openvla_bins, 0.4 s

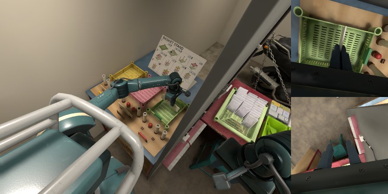R 210 208 388, -5 58 81, -59 -68 44, 32. L 178 45 909, 8 69 72, -71 55 -44, 2. Base. Camera 897, 5 -58 -82

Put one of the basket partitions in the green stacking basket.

128 128 128 128 128 128 73 130 136 141 128 127 128 1 128 128 128
